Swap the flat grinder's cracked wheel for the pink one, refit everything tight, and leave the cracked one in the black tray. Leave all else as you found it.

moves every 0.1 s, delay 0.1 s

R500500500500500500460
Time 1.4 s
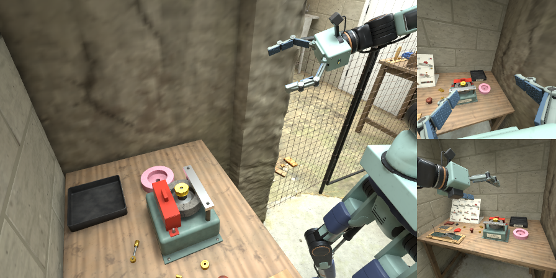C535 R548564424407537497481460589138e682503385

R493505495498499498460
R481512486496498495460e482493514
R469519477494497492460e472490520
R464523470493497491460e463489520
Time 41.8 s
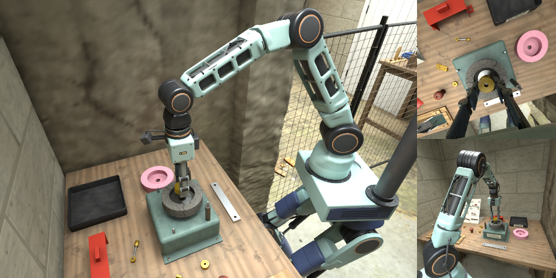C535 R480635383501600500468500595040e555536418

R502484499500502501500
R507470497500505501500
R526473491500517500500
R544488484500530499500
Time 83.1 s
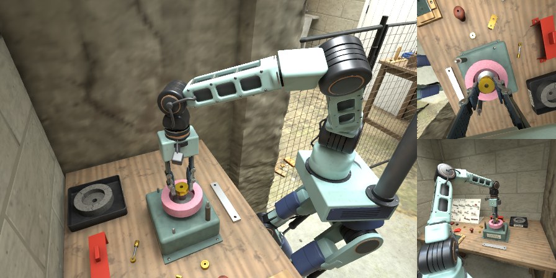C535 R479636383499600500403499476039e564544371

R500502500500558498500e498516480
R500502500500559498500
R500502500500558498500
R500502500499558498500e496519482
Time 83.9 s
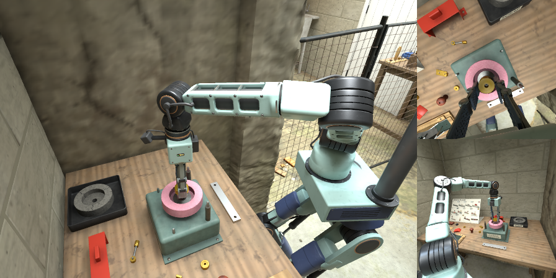C535 R479636383499600501503499600039e564558354

R500502500498558499500e493520488
R500502500499558499500
R500502500499560499500
R500502500499559499500
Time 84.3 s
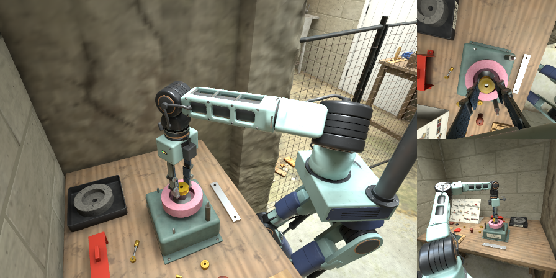C535 R479636383500600501571500571039e562565350

R500502500499559499500
R500502500499558499500e494519492
R500502500499558499500
R500502500499558499500
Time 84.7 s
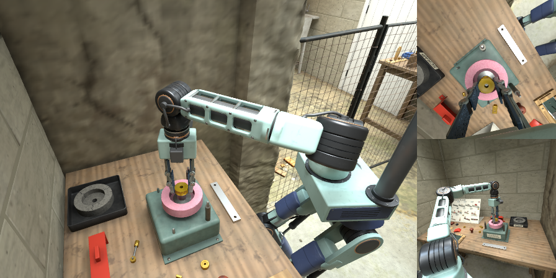C535 R479636383500600500600500491039e560572347

R500502500499559499500
R500502500499558499500e494518495
R500502500499560499500
R499502500499559499500
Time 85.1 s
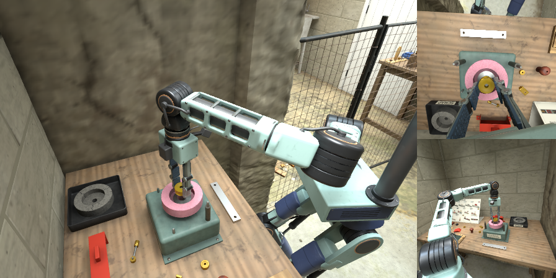C535 R479636383499600501557501418039e558579344

R499502500499557499500
R499502500499551499500e493513499
R499502500498544499500
R499502500498537499500e491520499
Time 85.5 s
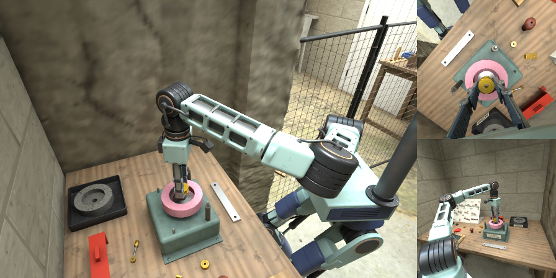C535 R479636383499600501482501402039e557585343

R499502500498523499500
hold
R500502500499501500500
hold
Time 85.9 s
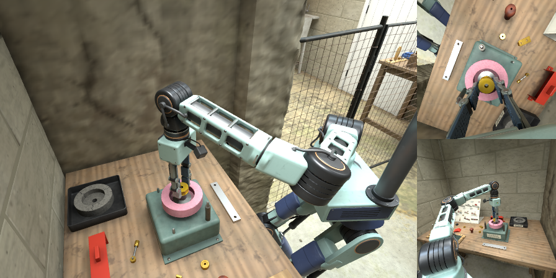C535 R479636383500600501456501410039e555590343

R500500500500500500500
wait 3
R500500500500500500511
hold
hold
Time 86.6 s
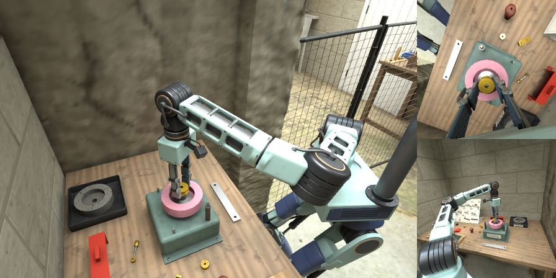C535 R479636383500600501456501410046e555590343

hold
R499500500500497500500
R500501500499478500500e505482503
R500502500499456500500
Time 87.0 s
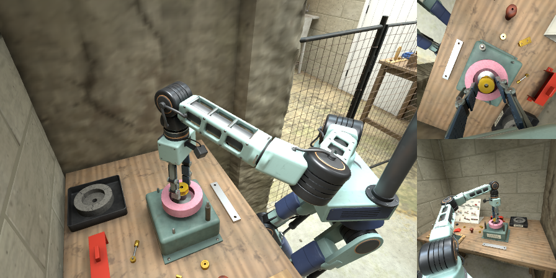C535 R479636383500600501461501408050e555590343

R501500499499445501500
R500500500500443501500
R500500500500442501500
R500500500500441501500e504487503
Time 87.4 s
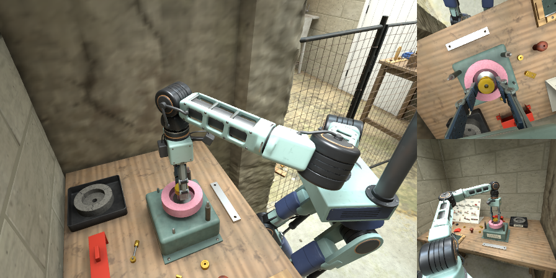C535 R479637383500600500540500408050e557581344

R500500500501442501500
R500500500501443501500
R500500500500442501500
R500499500500442501500e504485506
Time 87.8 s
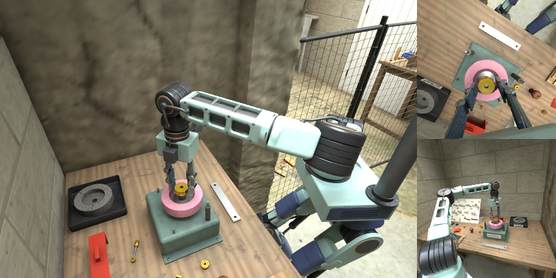C535 R479637383500600500596500471050e559574346

R500499500500442501500
R500500499500442501500
R500500500500442501500
R500500500500443501500e504485509
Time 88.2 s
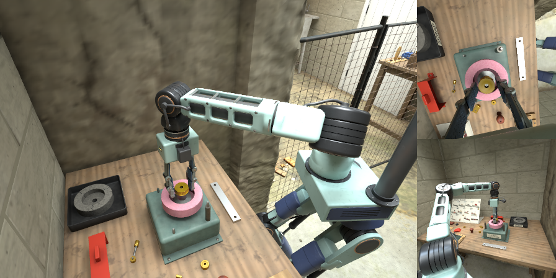C535 R479637383500600500577500564050e561565351

R500499500500442501500
R500499500500442501500
R500499501500441501500e503485511
R500500501500442501500
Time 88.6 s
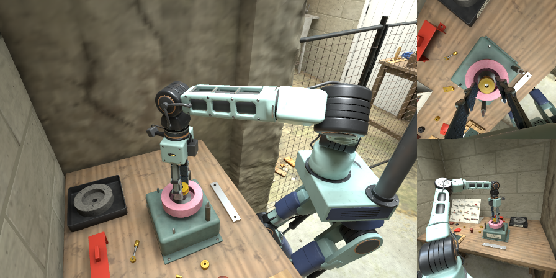C535 R479636383500600499511501599050e563559354

R500500500500443501500e502488510
R500500500500442501500
R500500499500443501500
R500500500500443501500
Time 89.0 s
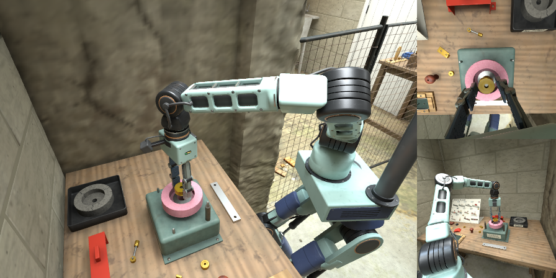C535 R479637383500600500431500573050e563554359

R500499501500442501500
R500499500500443501500
R500499500500442501500e500488516
R501500500500441500500
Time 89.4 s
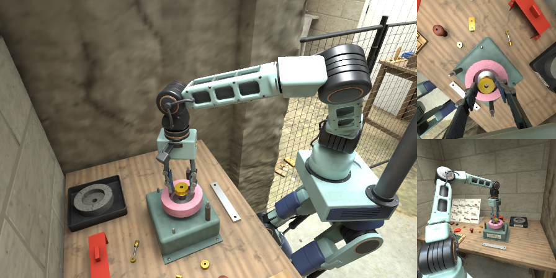C535 R479636383500600500400500495050e564546367

R500500500500441500500
R500500500500442501500
R500500500500444501500
R500499500500446500500
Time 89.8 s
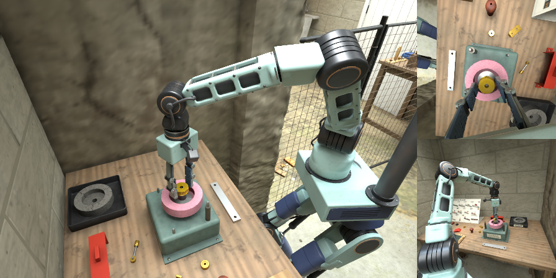C535 R479636383500600500449500414050e564541377

R499499500500464500500
R500500500500486500500
hold
hold
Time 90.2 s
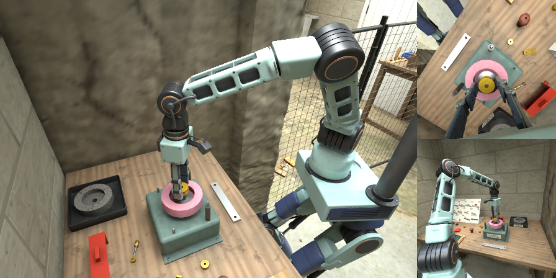C535 R479636383500600500479500402050e563540380

R500500500500501500478
hold
hold
hold
hold
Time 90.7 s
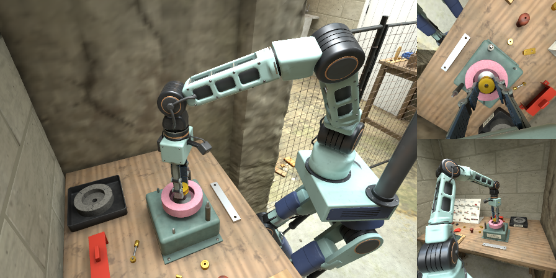C535 R479636383500600500478500402041e563540380

hold
R500500500500502500500
R500500500500521500500
R500500500500544500500e502506486
